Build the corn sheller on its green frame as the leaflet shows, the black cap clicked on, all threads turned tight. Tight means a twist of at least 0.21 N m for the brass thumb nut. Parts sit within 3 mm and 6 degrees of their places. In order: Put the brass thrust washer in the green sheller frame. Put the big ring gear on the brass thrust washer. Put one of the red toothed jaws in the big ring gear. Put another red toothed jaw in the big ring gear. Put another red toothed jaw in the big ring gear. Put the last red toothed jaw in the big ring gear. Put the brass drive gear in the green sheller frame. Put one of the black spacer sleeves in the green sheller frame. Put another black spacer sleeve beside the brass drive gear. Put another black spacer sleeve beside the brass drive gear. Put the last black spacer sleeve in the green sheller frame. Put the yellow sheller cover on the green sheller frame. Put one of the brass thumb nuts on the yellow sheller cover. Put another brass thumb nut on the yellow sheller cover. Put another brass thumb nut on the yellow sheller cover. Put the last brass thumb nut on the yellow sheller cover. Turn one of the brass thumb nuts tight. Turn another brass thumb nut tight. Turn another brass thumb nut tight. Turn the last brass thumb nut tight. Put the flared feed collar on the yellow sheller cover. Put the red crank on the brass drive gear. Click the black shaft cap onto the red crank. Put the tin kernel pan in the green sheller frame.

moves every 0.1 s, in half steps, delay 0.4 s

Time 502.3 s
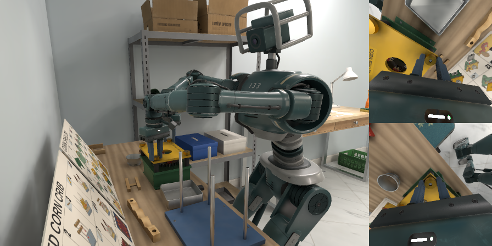C513 R480586522500600501599500487034e513514587 L470586463500600500429500430033e511521400

R500500500500414500500 L500500500500414500500
R500500500500396500500 L501500503501396498500e500490504
R500500500500392500500 L501500503501392498500
R500500500500390500500e499496497 L500500500500392500500
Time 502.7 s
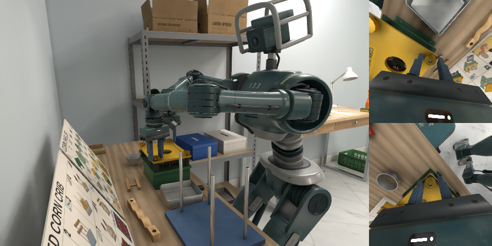C513 R480586522500600501600500494037e513514587 L470586463500600500434500425036e511521400

R500500500502390501500 L499500497500392500500
R498500499502392501500 L501500498501390498500
R500500500501392498500 L500500500501392498500
R500500500501392498500 L500500500500392500500e502488501
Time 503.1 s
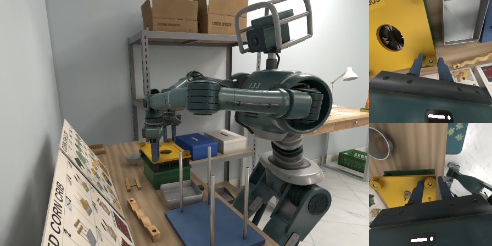C513 R480586522500600500575500566037e513516588 L470586463500600500505500400036e511520401

R500500500500392500500 L500500500500392500500
R500500500500392500500e500502500 L500500500500392500500
R499500502502390501500 L500500500500390500500
R500500500502390501500 L500500500502392501500e501486503
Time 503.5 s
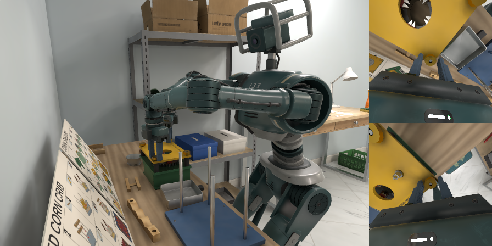C513 R480586522501600501502499600037e512516588 L470586463501600500577500436036e511518401

R500500500500392500500 L499500502503392499500
R500500500500392500500e502498501 L500500500501392498500
R500502500500392500500 L500500500501390498500
R500500500501392498500 L500500500500392500500
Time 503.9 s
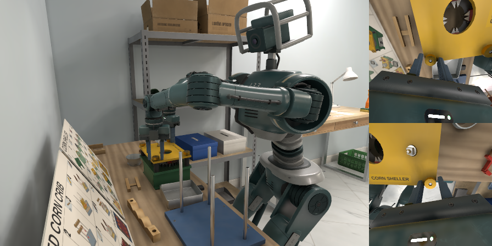C513 R480586522500600501428499570037e512517588 L470586463500600500599500513036e512516402

R500500500501392498500 L500500500500392500500e502480508
R500500500500392500500 L500500500500392500500
R500500500500390500500e502498501 L500500500501390498500
R500500500502390501500 L500500500501390498500
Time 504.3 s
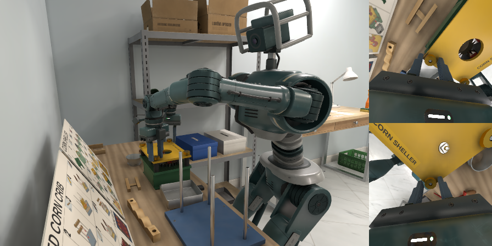C513 R480586522499600501400499495037e513517588 L470586463500600501558499582036e512513402

R500498500502392501500 L500500500500392500500
R500500500500390500500 L500498500500392500500
R500500500500392500500e499498497 L500500500501392498500
R500500500503392499500 L500500500501390498500
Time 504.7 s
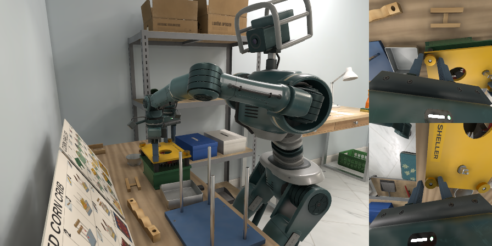C513 R480586522500600500436500424037e513518588 L470586463500600501480499598036e512510404

R500500500503392499500 L500500500500392500500e505474515
R500502500500390500500 L501500498500392500500
R500500500500398500500 L500500500500400500500
R500500500500438500500 L500500500501438498500
